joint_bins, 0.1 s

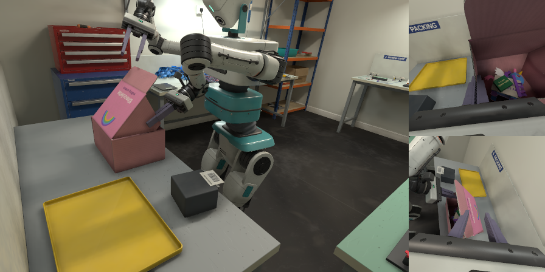R joints 89 51 -50 113 -81 81 -20, 469 -106 392, 39 58 -71, 92 -20 34, 47. L joints 102 8 -120 132 -141 107 139, 448 81 170, 85 16 -49, 19 -98 0, 2. Torso joints 365. Base. Camera 649 922 519, -42 -81 -42, -90 43 6

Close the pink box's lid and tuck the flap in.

127 119 126 117 130 129 111 93 128 128 128 128 128 128 128 0 128 128 128 128
